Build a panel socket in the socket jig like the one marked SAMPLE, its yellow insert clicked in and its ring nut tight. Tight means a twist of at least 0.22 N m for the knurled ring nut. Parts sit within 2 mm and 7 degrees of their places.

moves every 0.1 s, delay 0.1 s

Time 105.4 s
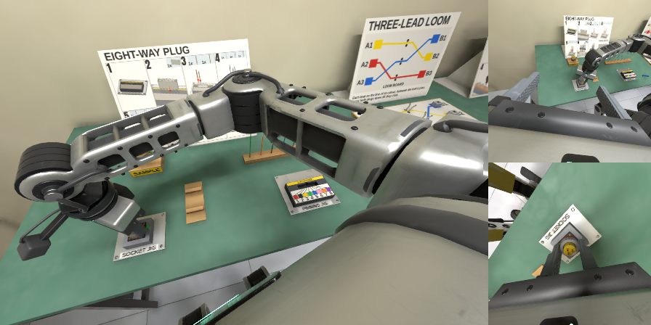C550 R438600284500600500412500548033e502541317 L406514230507551586599508488110e403552154 E471550

R501501500500549500500
R501501500500547500500
R500500500500544500500
R500500500500542499500
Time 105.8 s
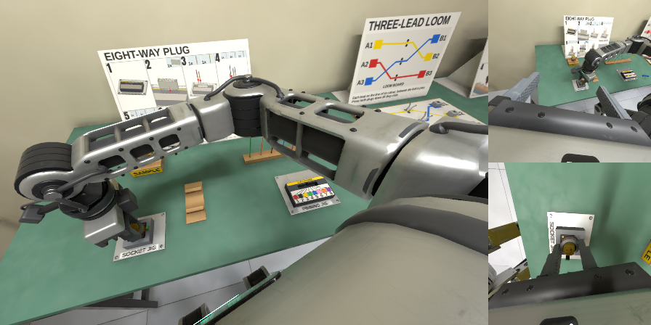C550 R438600285500600500470500595033e502543317 L406514230507551586599508488110e403552154 E471550

R500500500500539499500
R500500500500528500500e501506499
R500500500500517500500
R500500500500512500500
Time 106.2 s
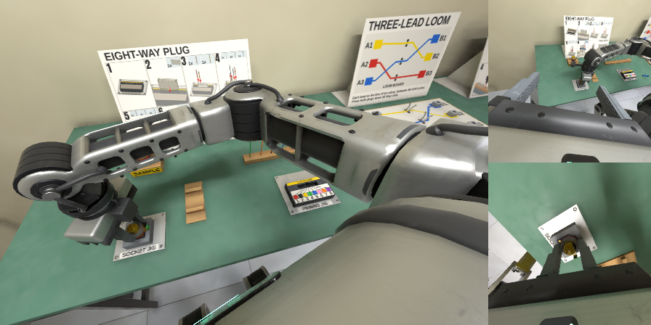C550 R438600285501600500511500599032e502545317 L406514230507551586599508488110e403552154 E471550

R500500500500512500500
R500500500500512500500
R500500500500513500500
R500500500500518500500
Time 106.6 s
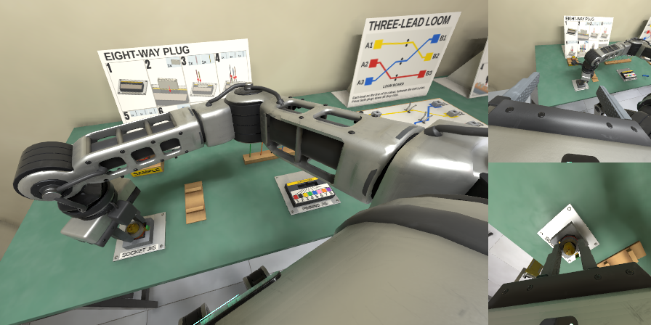C550 R438600285501600500527500596033e502546316 L406514230507551586599508488110e403552154 E471550

R500500500500522500500
R500500500500520500500
R500500500500516500500
R500500500500509500500
